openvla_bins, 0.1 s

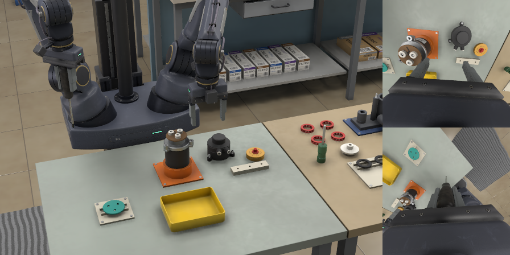R -356 -121 1789, 2 86 52, -91 -20 37, 29. L 51 -27 1908, 2 85 52, 95 -18 24, 83. Base. Camera 1146, -2 -85 -52

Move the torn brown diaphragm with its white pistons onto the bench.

128 128 128 128 128 128 43 111 131 124 128 128 128 193 128 128 128
